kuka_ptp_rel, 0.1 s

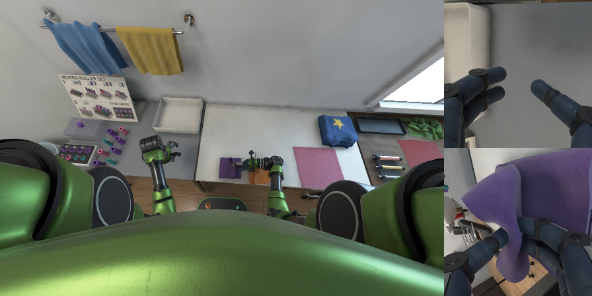R joints 12 -8 75 87 -102 66, 356 -59 829, 0 79 -62, 0 -62 -79, 3, tips 0 -15 146, 12 6 145, -12 6 144. L joints 19 -15 118 3 -108 -22, 419 294 906, 58 -9 -81, -81 -1 -59, 26, tips 0 22 145, 12 -21 147, -12 -21 147. Torso joints 718. Base. Head 3 66. Camera 91 3 1701, 41 2 -91, 5 -100 0

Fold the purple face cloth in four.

R: PTP_REL {A1 0.33, A2 0.11, A3 -0.20, A4 0.03, A5 -0.38, A6 -0.03}
R: GRIP(0.0)
L: GRIP(25.9)
